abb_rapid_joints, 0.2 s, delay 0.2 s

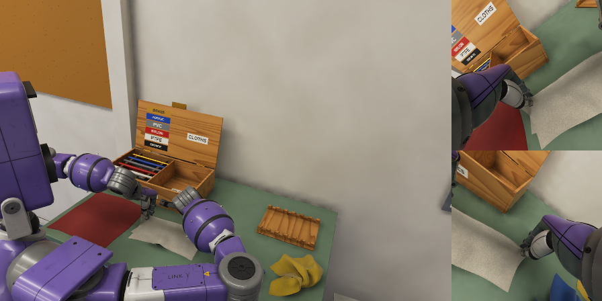R joints 121 64 -86 121 59 -73 61, 531 -216 57, 0 0 -100, 100 1 0, 0, tips 14 39 125, 22 51 126, 4 51 125, -13 47 122. L joints 123 23 -90 110 54 -89 88, 528 -14 50, -1 0 -100, -100 -1 1, 0, tips 15 -38 125, 20 -52 126, 3 -49 126, -13 -47 122. Torso joints 329. Base. Camera -201 -588 787, 83 33 -46, 40 -91 6
T_ROB_R: MoveAbsJ [121.1,63.6,-86.0,121.1,58.7,-72.9,60.9], vmax, fine, tool0;
T_ROB_R: g_MoveTo 0.0;
T_ROB_R: Set_thumb [13.8,38.9,124.9];
T_ROB_R: Set_index [21.9,50.7,125.8];
T_ROB_R: Set_middle [4.3,51.2,125.3];
T_ROB_R: Set_ring [-12.7,47.2,121.8];
T_ROB_L: MoveAbsJ [123.2,22.6,-89.8,109.8,53.8,-88.9,87.9], vmax, fine, tool0;
T_ROB_L: g_MoveTo 0.0;
T_ROB_L: Set_thumb [14.5,-37.7,125.5];
T_ROB_L: Set_index [20.5,-51.7,125.8];
T_ROB_L: Set_middle [3.1,-49.0,126.2];
T_ROB_L: Set_ring [-12.9,-47.4,121.5];
Set_torso [329.2];
Set_base [0.0,0.0,0.0];

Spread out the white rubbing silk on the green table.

T_ROB_R: MoveAbsJ [118.4,61.4,-86.8,116.8,56.1,-69.9,60.3], vmax, fine, tool0;
T_ROB_R: Set_thumb [15.7,53.3,120.1];
T_ROB_R: Set_index [20.5,42.2,122.6];
T_ROB_R: Set_middle [4.5,47.9,123.6];
T_ROB_R: Set_ring [-12.7,47.4,121.7];
T_ROB_L: MoveAbsJ [121.3,22.2,-90.8,105.8,51.6,-85.9,85.8], vmax, fine, tool0;
T_ROB_L: Set_thumb [15.7,-53.4,120.8];
T_ROB_L: Set_index [20.3,-43.9,123.5];
T_ROB_L: Set_middle [4.1,-42.7,123.3];
T_ROB_L: Set_ring [-12.9,-47.3,121.5];
Set_base [0.0,-0.1,0.0];
